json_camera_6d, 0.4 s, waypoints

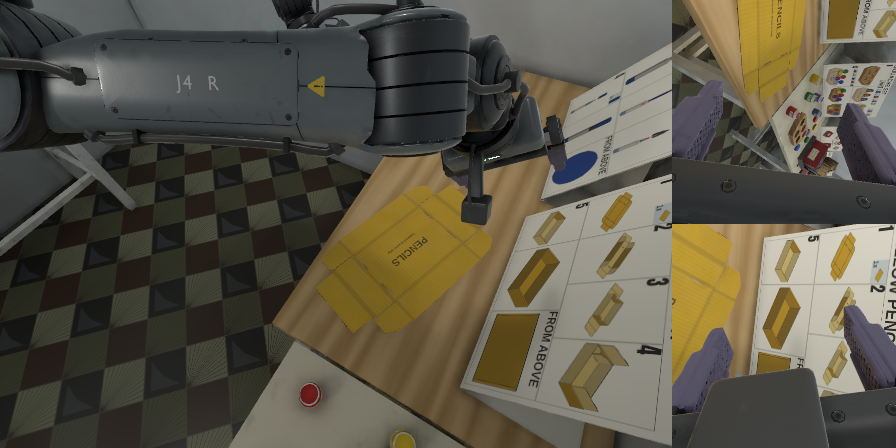R 232 -73 430, 63 20 75, 78 -17 -60, 94. L -6 -263 665, 40 91 8, 24 -2 -97, 94. Base. Camera 1445, -4 -54 -84
{"right": {"position": [0.232, -0.073, 0.430], "rotation": [-0.007, -0.965, 0.260, 0.780, -0.168, -0.602], "gripper": 0.094}, "left": {"position": [-0.006, -0.263, 0.665], "rotation": [0.885, -0.408, 0.225, 0.238, -0.019, -0.971], "gripper": 0.094}, "base": [0.000, 0.000, 0.000]}

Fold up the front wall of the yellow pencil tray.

{"right": {"position": [0.187, -0.061, 0.485], "rotation": [-0.449, -0.795, 0.408, 0.702, -0.596, -0.390], "gripper": 0.094}, "left": {"position": [-0.006, -0.263, 0.665], "rotation": [0.885, -0.408, 0.225, 0.238, -0.019, -0.971], "gripper": 0.094}, "base": [0.000, 0.000, 0.000]}
